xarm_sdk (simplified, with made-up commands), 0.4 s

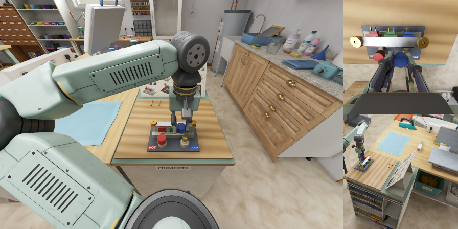R 516 -35 119, 1 1 -100, 0 -100 -1, 32. Base. Head 0 43. Camera 239 0 434, 73 0 -68, 0 -100 0
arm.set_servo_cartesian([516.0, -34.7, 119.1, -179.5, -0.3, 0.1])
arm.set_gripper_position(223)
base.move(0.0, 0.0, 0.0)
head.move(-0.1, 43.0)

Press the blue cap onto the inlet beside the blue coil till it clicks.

arm.set_servo_cartesian([502.8, -53.8, 93.0, -179.9, -0.1, 0.1])
arm.set_gripper_position(2)
base.move(0.0, 0.1, 0.0)
head.move(-0.2, 43.0)
